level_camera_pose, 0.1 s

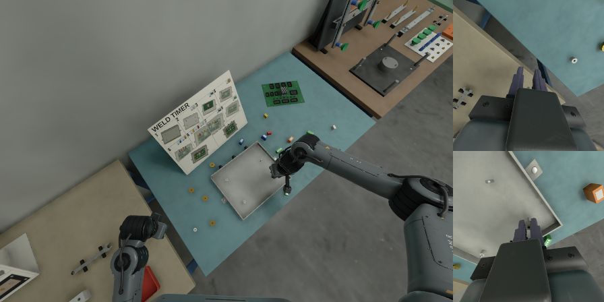R 231 820 200, 0 100 0, 99 0 16, 12. L -258 779 -18, 0 100 0, 95 0 -32, 22. Base. Camera 1715, 0 93 36, 100 0 0
R558705300500600500599500516012 L435695245500600500595500468022 B500500500

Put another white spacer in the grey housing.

R558707300500600500599500516008
